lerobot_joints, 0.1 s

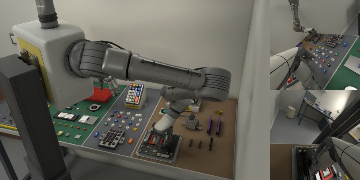R joints 56 60 -96 117 99 -67 -109, 353 -276 36, -2 0 -100, -98 21 2, 0, tips 18 39 122, 19 62 122, 7 48 68, -11 46 60. L joints 27 72 -65 140 58 -42 -11, 378 192 133, 0 0 -100, -14 99 0, 104, tips 9 10 133, 25 -112 135, 7 -113 135, -11 -113 131. Torso joints 907. Base. Camera -306 -903 880, 54 67 -51, 75 -66 -7
{"right_j1.pos": 55.7, "right_j2.pos": 60.4, "right_j3.pos": -95.7, "right_j4.pos": 116.6, "right_j5.pos": 99.4, "right_j6.pos": -66.7, "right_j7.pos": -109.4, "right_grip.pos": 0, "right_thumb_x.pos": 17.8, "right_thumb_y.pos": 38.9, "right_thumb_z.pos": 121.8, "right_index_x.pos": 19.3, "right_index_y.pos": 62.3, "right_index_z.pos": 122.2, "right_middle_x.pos": 6.8, "right_middle_y.pos": 48.2, "right_middle_z.pos": 67.9, "right_ring_x.pos": -10.8, "right_ring_y.pos": 46.3, "right_ring_z.pos": 60.2, "left_j1.pos": 26.9, "left_j2.pos": 72.0, "left_j3.pos": -64.7, "left_j4.pos": 139.5, "left_j5.pos": 57.5, "left_j6.pos": -41.7, "left_j7.pos": -11.3, "left_grip.pos": 100, "left_thumb_x.pos": 8.8, "left_thumb_y.pos": 9.9, "left_thumb_z.pos": 133.1, "left_index_x.pos": 24.9, "left_index_y.pos": -112.5, "left_index_z.pos": 134.8, "left_middle_x.pos": 6.5, "left_middle_y.pos": -112.6, "left_middle_z.pos": 135.3, "left_ring_x.pos": -11.3, "left_ring_y.pos": -113.2, "left_ring_z.pos": 131.3, "t1.pos": 906.7, "forward.pos": 0.0, "left.pos": 0.0, "turn_left.pos": 0.0}

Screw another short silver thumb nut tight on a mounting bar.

{"right_j1.pos": 49.8, "right_j2.pos": 68.0, "right_j3.pos": -90.9, "right_j4.pos": 118.0, "right_j5.pos": 103.5, "right_j6.pos": -50.8, "right_j7.pos": -93.6, "right_grip.pos": 0, "right_thumb_x.pos": 19.7, "right_thumb_y.pos": 53.7, "right_thumb_z.pos": 116.1, "right_index_x.pos": 21.1, "right_index_y.pos": 52.5, "right_index_z.pos": 117.2, "right_middle_x.pos": 6.8, "right_middle_y.pos": 47.9, "right_middle_z.pos": 67.6, "right_ring_x.pos": -10.8, "right_ring_y.pos": 46.3, "right_ring_z.pos": 60.2, "left_j1.pos": 26.9, "left_j2.pos": 72.0, "left_j3.pos": -64.7, "left_j4.pos": 139.6, "left_j5.pos": 57.6, "left_j6.pos": -41.7, "left_j7.pos": -11.3, "left_grip.pos": 100, "left_thumb_x.pos": 8.8, "left_thumb_y.pos": 9.9, "left_thumb_z.pos": 133.1, "left_index_x.pos": 24.9, "left_index_y.pos": -112.5, "left_index_z.pos": 134.8, "left_middle_x.pos": 6.5, "left_middle_y.pos": -112.5, "left_middle_z.pos": 135.3, "left_ring_x.pos": -11.3, "left_ring_y.pos": -113.2, "left_ring_z.pos": 131.3, "t1.pos": 906.4, "forward.pos": 0.0, "left.pos": 0.2, "turn_left.pos": 0.0}
